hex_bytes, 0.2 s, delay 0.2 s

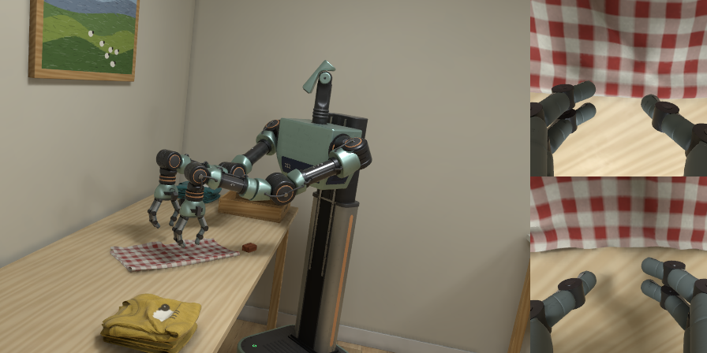R -304 564 1752, 2 100 -5, -79 -2 -61, 42, tips 0 -30 145, 12 29 147, -12 29 147. L -187 570 1600, -1 100 0, 79 0 61, 42, tips 0 30 146, 12 -29 147, -12 -29 147. Base. Camera 646, 2 19 98, 99 -12 0

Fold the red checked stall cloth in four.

800800800800800800AB88008008008008008008008008007FB7F98967FF8007F2AA9800800800800800800800800800800800800
